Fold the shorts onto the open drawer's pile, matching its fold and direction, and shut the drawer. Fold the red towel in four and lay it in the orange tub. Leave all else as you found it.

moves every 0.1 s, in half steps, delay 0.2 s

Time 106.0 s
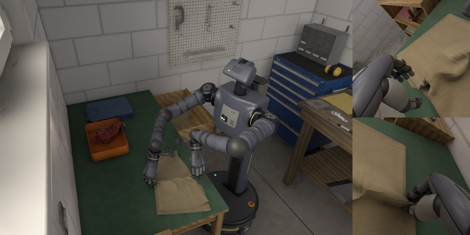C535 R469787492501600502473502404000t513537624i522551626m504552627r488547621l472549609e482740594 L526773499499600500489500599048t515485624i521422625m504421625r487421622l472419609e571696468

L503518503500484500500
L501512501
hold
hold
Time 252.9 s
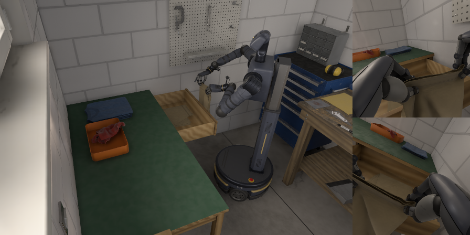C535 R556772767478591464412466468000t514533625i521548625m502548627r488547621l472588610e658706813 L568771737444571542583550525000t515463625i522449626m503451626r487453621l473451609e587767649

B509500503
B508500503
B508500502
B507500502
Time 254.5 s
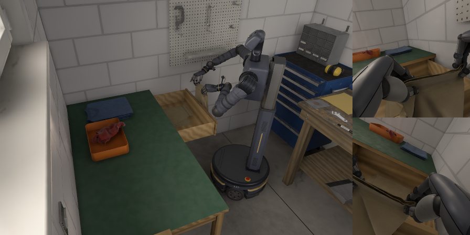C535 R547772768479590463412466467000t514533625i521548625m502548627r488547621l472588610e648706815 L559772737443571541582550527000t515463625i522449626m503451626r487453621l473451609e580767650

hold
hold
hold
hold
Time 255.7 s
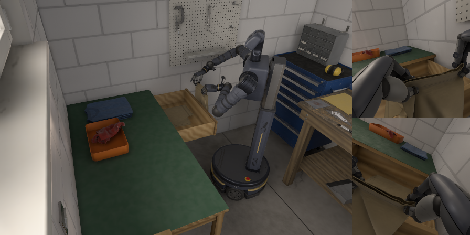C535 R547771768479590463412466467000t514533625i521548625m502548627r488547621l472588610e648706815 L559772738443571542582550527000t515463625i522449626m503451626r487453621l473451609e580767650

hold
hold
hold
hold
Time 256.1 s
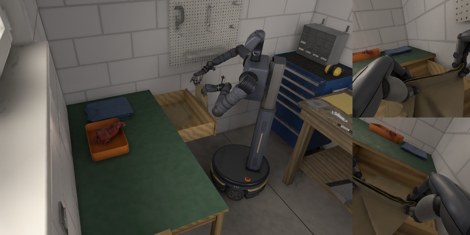C535 R547771768479590463412466467000t514533625i521548625m502548627r488547621l472588610e648706815 L559772738443571542582550527000t515463625i522449626m503451626r487453621l473451609e580767650

hold
hold
hold
hold
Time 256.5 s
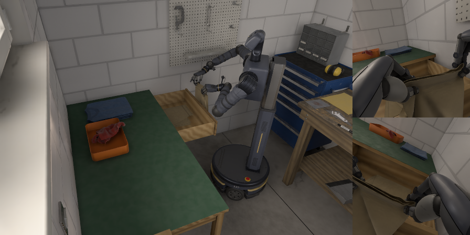C535 R547771768479590463412466467000t514533625i521548625m502548627r488547621l472588610e648706815 L559772738443571542582550527000t515463625i522449626m503451626r487453621l473451609e580767650

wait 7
R496500498 L499498499
R492502500 L494500497501498499500
R484504498 L487502498502498496500
R476508498501498501500 L483504497502498496500
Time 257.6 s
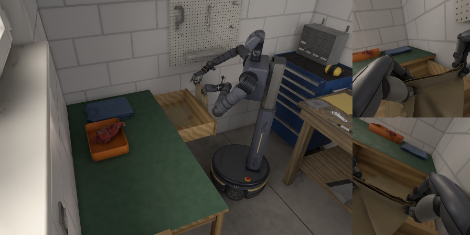C535 R547771767479590463412466467000t514533625i521548625m502548627r488547621l472588610e648707815 L559772738443571542582550527000t515463625i522449626m503451626r487453621l473451609e580767650

R469510496500498503500 L477504496503498494500
R465510498 L473506495503496494500
R461510496500500503500 L469506493504496493500
R459508495501498504500 L466504493504496493500e479490492
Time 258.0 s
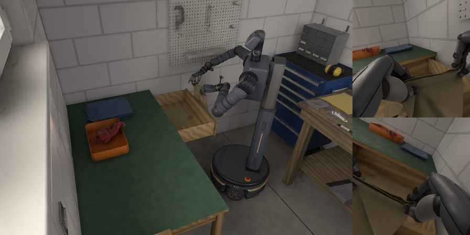C535 R542773767478590463413465466000t514533625i521548625m502548627r488547621l472588610e644709814 L555773737445572541583547529000t515463625i522449626m503451626r487453621l473451609e580767649

R461508493 L466504491503496492500e475488494
R458504493 L465502489503496492500e482492490
R459502492500500503500 L465502489504496493500e489496488
R459500489501500504500 L464500488503496494500
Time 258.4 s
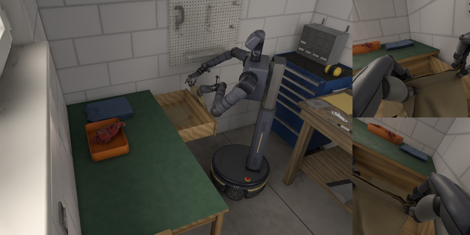C535 R534775765477590462414463465000t514533625i521548625m502548627r488547621l472588610e636712813 L549775736447574541585542532000t515463625i522449626m503451626r487453621l473451609e577766648

R459500489501500504500 L464498485
R459498489 L461496485
R459500489500500503500 L459496483500500503500
R458498487500502503500 L459496483498500504500
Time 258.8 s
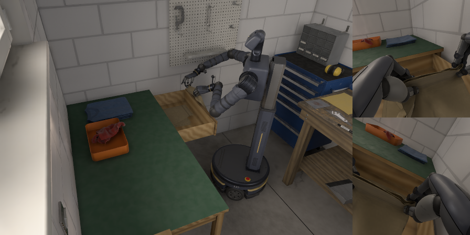C535 R526775763476589462415462464000t514533625i521548625m502548627r488547621l472588610e629715810 L541775734450576541586538535000t515463625i522449626m503451626r487453621l473451609e574765645

R459500486500502503500 L460498480498500504500
R458498487 L458498482e479490478
R459500486500500503500 L455498479500500503500e475486477
R458498485500500506500 L455496479e470480476
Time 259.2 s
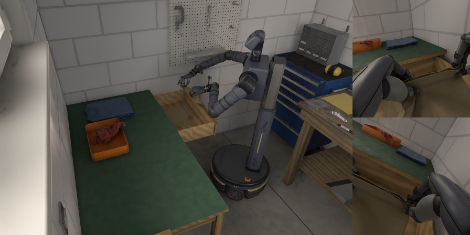C535 R517775760475589461415460465000t514533625i521548625m502548627r488547621l472588610e621717807 L532775731448575541585540535000t515463625i522449626m503451626r487453621l473451609e571764641

R459500483 L454496477498500504500e471482475
R459498483 L453496476e477486475
R459496483500502503500 L454496475500500503500e482488475
R462496483 L455496476500500503500
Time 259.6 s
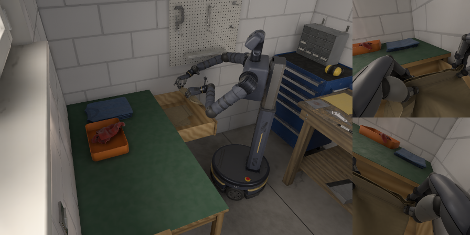C535 R509775757473588460416458465000t514533625i521548625m502548627r488547621l472588610e614720802 L523775728447575540584541534000t515463625i522449626m503451626r487453621l473451609e566760637

R469498485500500503500 L461496479
R474498486 L467498482500498503500
R480500491 L475496485
R487498495 L483496488500500503500
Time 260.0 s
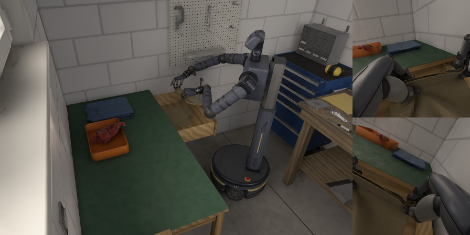C535 R501775753472587460417457465000t514533625i521548625m502548627r488547621l472588610e608721798 L514775723446574540584543534000t515463625i522449626m503451626r487453621l473451609e563758632

R494498497
hold
hold
hold
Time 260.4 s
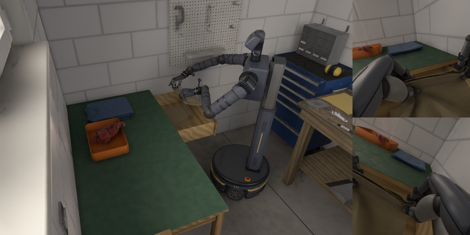C535 R498774751471587460417457465000t514533625i521548625m502548627r488547621l472588610e605722796 L510774721445573540583544534000t515463625i522449626m503451626r487453621l473451609e562757630

hold
hold
hold
hold
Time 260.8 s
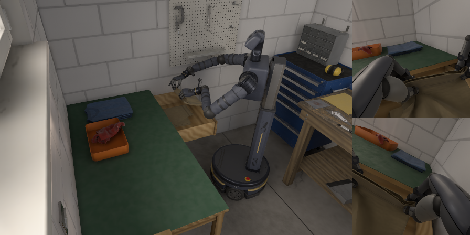C535 R498774751471587460417457465000t514533625i521548625m502548627r488547621l472588610e605722796 L510774721445573540583544534000t515463625i522449626m503451626r487453621l473451609e562757630

hold
hold
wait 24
R496500498500500503500 L493498496
R490498495498500504500 L487496493499500501500
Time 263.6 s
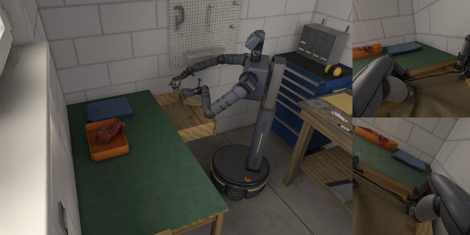C535 R498774751471587460417457465000t514533625i521548625m502548627r488547621l472588610e605722796 L510774721445573540583544534000t515463625i522449626m503451626r487453621l473451609e562757630

R482494492498500504500e493524484 L481492488497500506500
R473492489497500506500e491526479 L474490486497500508500
R469490488497502508500e484520477 L468486483497500508500
R466486485498500510500e480514475 L465484483497500508500
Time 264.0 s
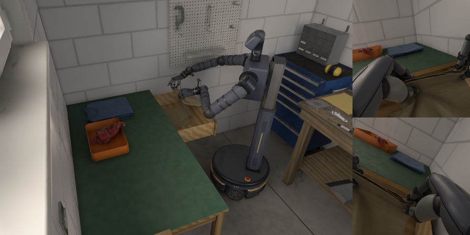C535 R495773750469586459418454466000t514533625i521548625m502548627r488547621l472588610e604724794 L507774720443573539582546533000t515463625i522449626m503451626r487453621l473451609e561757630

R465482486497500511500e478512474 L464482482497498511500
R466482488495500510500 L465480483497498511500
R466480488495500510500 L465478483495500510500
R468480486495500510500 L465478483495500510500
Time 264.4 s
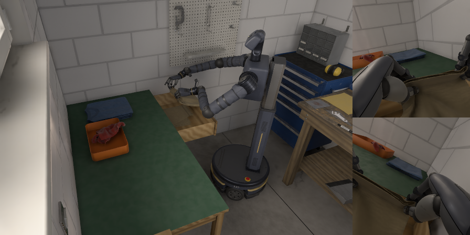C535 R487770747463582457421448467000t514533625i521548625m502548627r488547621l472588610e600728789 L500770717438570537579552533000t515463625i522449626m503451626r487453621l473451609e559754628

R469478488498502510500 L468476483497500511500
R471476489498502510500e482514473 L469474485497500511500e483482488
R472474488495500510500e483512470 L472472485495500510500
R472474488495500510500 L472470485495500510500
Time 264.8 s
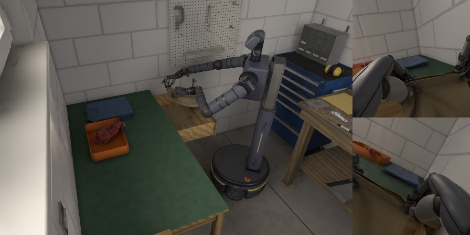C535 R480766744458578455425442469000t514533625i521548625m502548627r488547621l472588610e596730783 L493766714434566535575559531000t515463625i522449626m503451626r487453621l473451609e556752626

R472470488498500510500 L471468486497500508500
R473468489498500510500 L474466486497500508500
R475464491497500508500 L475462488495500510500
R478464491497500508500 L475462488497500511500
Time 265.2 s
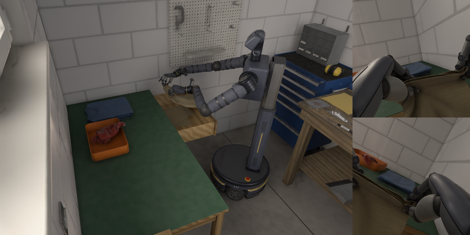C535 R474760742453574452429436470000t514533625i521548625m502548627r488547621l472588610e592731777 L487760712430563533571564529000t515463625i522449626m503451626r487453621l473451609e553748624

R479466492497500508500 L479464489497500508500
R482472492497502508500 L483468491498500507500
R487478495 L489474494498500507500e489484494
R493484498500500503500 L493484496
